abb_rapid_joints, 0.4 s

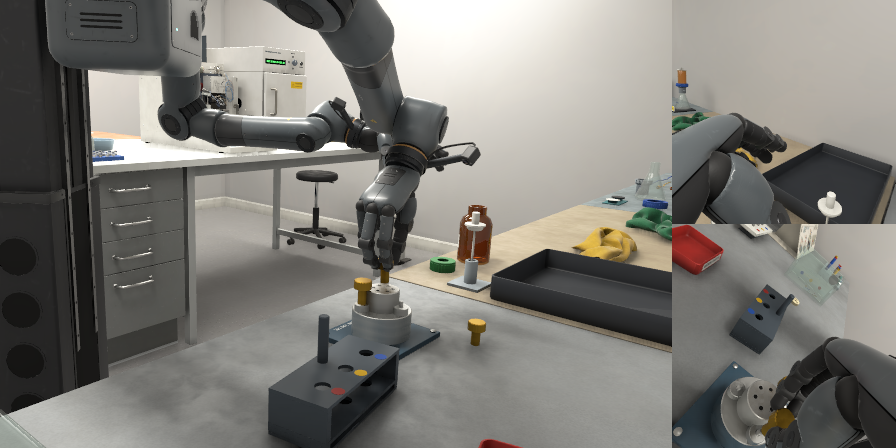R joints 65 41 -90 98 85 -101 -158, 454 -163 113, 0 0 -100, -63 -78 0, 16, tips 16 30 123, 25 61 124, 6 65 125, -14 43 57. L joints -12 34 -24 117 -1 -21 75, 542 152 216, 43 -64 -64, -90 -29 -32, 96, tips 17 13 122, 29 -106 123, 6 -107 125, -18 -107 121. Torso joints 773. Base. Camera 341 -972 337, 4 98 -21, 100 -3 4
T_ROB_R: MoveAbsJ [65.4,41.1,-90.0,98.0,84.9,-101.2,-158.4], vmax, fine, tool0;
T_ROB_R: g_MoveTo 16.4;
T_ROB_R: Set_thumb [15.5,30.3,122.8];
T_ROB_R: Set_index [24.8,61.2,124.3];
T_ROB_R: Set_middle [5.6,65.3,124.8];
T_ROB_R: Set_ring [-13.6,43.1,56.6];
T_ROB_L: MoveAbsJ [-11.5,33.7,-24.4,117.1,-1.4,-21.3,75.2], vmax, fine, tool0;
T_ROB_L: g_MoveTo 96.0;
T_ROB_L: Set_thumb [16.8,12.6,122.0];
T_ROB_L: Set_index [29.1,-106.0,123.5];
T_ROB_L: Set_middle [5.6,-106.9,124.6];
T_ROB_L: Set_ring [-18.0,-107.0,121.0];
Set_torso [772.7];
Set_base [0.0,0.0,0.0];

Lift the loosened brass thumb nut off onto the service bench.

T_ROB_R: MoveAbsJ [68.4,43.0,-90.5,100.7,88.0,-101.7,-157.5], vmax, fine, tool0;
T_ROB_R: g_MoveTo 2.9;
T_ROB_R: Set_thumb [16.7,32.7,123.1];
T_ROB_R: Set_index [24.8,61.5,123.6];
T_ROB_R: Set_middle [5.6,62.3,123.8];
T_ROB_R: Set_ring [-13.6,42.1,58.6];
T_ROB_L: MoveAbsJ [-11.5,33.7,-24.4,117.2,-1.3,-21.4,75.2], vmax, fine, tool0;
